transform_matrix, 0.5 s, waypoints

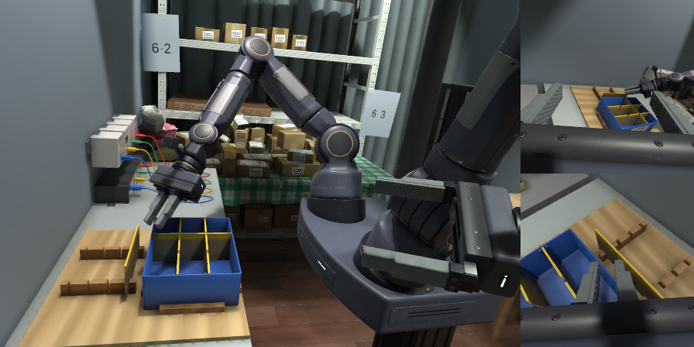R 534 -16 930, 48 61 -63, 79 -61 0, 18. L 279 372 1121, 82 -57 -7, -52 -80 31, 110. Base. Camera 499 681 1276, -24 -92 -32, -97 22 9
right matrix: 0.383 0.790 0.479 0.534 0.499 -0.613 0.612 -0.016 0.777 0.004 -0.629 0.930; gripper: 0.018
left matrix: 0.235 -0.519 0.822 0.279 0.219 -0.796 -0.565 0.372 0.947 0.313 -0.074 1.121; gripper: 0.110
base: 0.000 0.000 0.000

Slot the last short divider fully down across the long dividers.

right matrix: 0.064 0.995 0.076 0.573 0.628 -0.100 0.772 -0.006 0.776 -0.002 -0.631 0.925
left matrix: 0.234 -0.519 0.822 0.279 0.218 -0.796 -0.565 0.373 0.947 0.312 -0.073 1.121
